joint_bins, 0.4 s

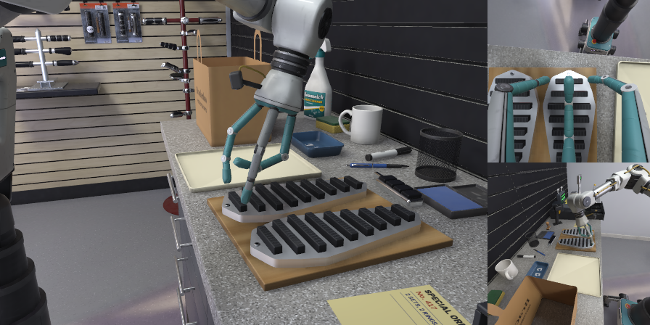R joints 124 35 -118 98 124 -91 -18, 533 -197 50, -31 -7 -95, 29 94 -16, 81, tips 0 -52 199, 45 26 200, 33 -19 152. Torso joints 288. Base. Camera 432 -833 323, 13 94 -33, 99 -14 -1

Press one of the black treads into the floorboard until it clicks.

142 136 127 137 132 132 165 79 128 139 128 119 122 128 87 152 167 128 128 128 128
